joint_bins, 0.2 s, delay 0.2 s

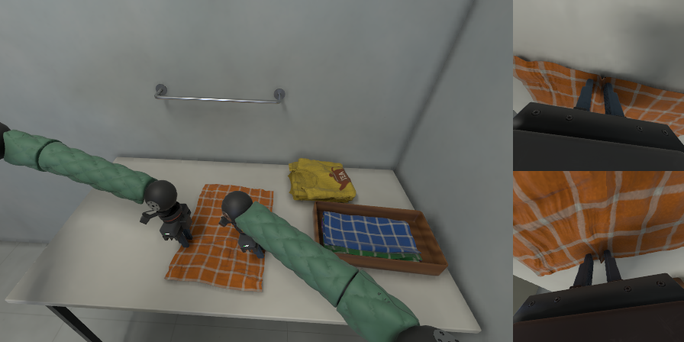R joints 62 34 -85 107 -127 103 -37, 695 -113 16, 11 -32 -94, 94 33 0, 21. L joints 71 48 -98 120 65 -65 6, 611 120 15, 7 -20 -98, 94 34 0, 21. Torso joints 709. Base. Camera 264 -315 745, 68 36 -64, 48 -88 2

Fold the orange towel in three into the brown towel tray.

128 128 128 128 128 128 128 23 128 128 128 128 127 127 128 24 128 128 128 128
